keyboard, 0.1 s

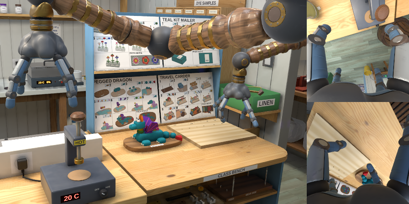R 409 475 1538, -2 100 4, -88 0 -48, 100, tips 0 -60 179, 146 0 157, 0 60 179, -146 0 157. L -300 233 910, 0 100 0, 54 0 84, 195, tips 0 110 179, 110 0 179, 0 -110 179, -110 0 179. Base. Camera 1490, 1 26 97, 100 -4 0

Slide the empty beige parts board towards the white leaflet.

R> d1 r10 s1 x1
